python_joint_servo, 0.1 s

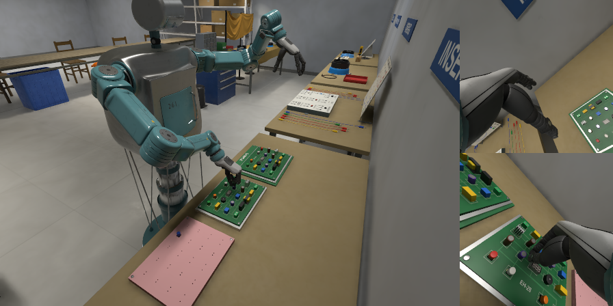R joints 71 18 -113 107 18 -78 107, 405 -30 44, 4 0 -100, 100 6 4, 0, tips 14 40 125, 17 51 126, 6 44 71. L joints 78 60 -33 109 70 -105 34, 471 349 448, 0 0 -100, -100 0 0, 96, tips 15 12 123, 21 -106 124, 4 -106 125. Torso joints 387. Base. Camera 754 -714 682, -40 75 -53, 88 48 1
right.servo_j([1.239, 0.318, -1.973, 1.872, 0.318, -1.362, 1.870])
right.gripper.move(0.000)
right.move_thumb(0.014, 0.040, 0.125)
right.move_index(0.017, 0.051, 0.126)
right.move_middle(0.006, 0.044, 0.071)
left.servo_j([1.364, 1.043, -0.569, 1.903, 1.214, -1.830, 0.591])
left.gripper.move(0.096)
left.move_thumb(0.015, 0.012, 0.123)
left.move_index(0.021, -0.106, 0.124)
left.move_middle(0.004, -0.106, 0.125)
torso.move(0.387)
base.move(0.000, 0.000, 0.000)

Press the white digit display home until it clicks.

right.servo_j([1.245, 0.375, -1.995, 1.911, 0.305, -1.376, 1.916])
right.move_thumb(0.015, 0.044, 0.124)
right.move_index(0.018, 0.048, 0.125)
right.move_middle(0.006, 0.043, 0.071)
